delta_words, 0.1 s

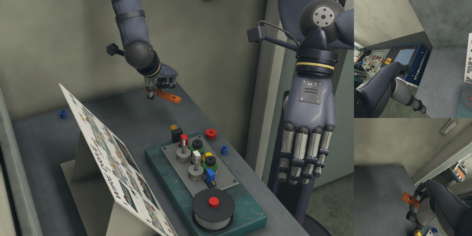R -54 734 1036, -1 100 0, 50 0 86, 9, tips 18 30 106, 18 63 108, 6 45 63, -10 42 56, -22 42 51. L 194 501 539, 0 100 0, 26 0 97, 96, tips 15 12 123, 21 -106 124, 4 -106 125, -13 -107 122, -28 -104 102. Camera 1739, 0 62 78, 100 0 0

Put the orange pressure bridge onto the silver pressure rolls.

R right 16 up 32 near 41 cw 7 close 9t501506497i501492497m500500500r500500500l501500500 L right 0
